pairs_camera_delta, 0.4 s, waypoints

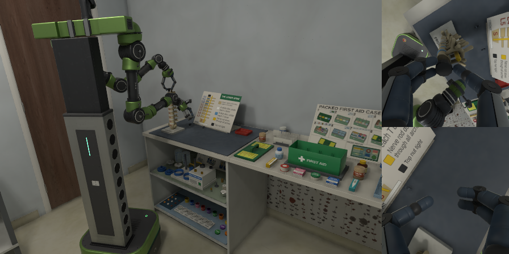R 14 -73 1934, 63 73 26, -15 44 -88, 36, tips 0 -27 129, 12 26 130, -12 27 131. L -170 -304 2000, 6 95 32, 96 -14 24, 27, tips 0 22 145, 12 -21 146, -12 -22 146. Base. Camera 1507, -6 -95 -32

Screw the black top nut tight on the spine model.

R: position x=+0 y=+0 z=+0 grip=+1 thumb thumb_x=+0 thumb_y=+0 thumb_z=+0 index index_x=+0 index_y=+0 index_z=+0 middle middle_x=+0 middle_y=+0 middle_z=+0 | L: position x=+0 y=+0 z=+0 rotation rx=+0.2 ry=-0.9 rz=-0.3 grip=-5 thumb thumb_x=+0 thumb_y=-2 thumb_z=+1 index index_x=+0 index_y=+3 index_z=+1 middle middle_x=+0 middle_y=+4 middle_z=+1 | base forward=+0 left=+0 turn_left=+0.0
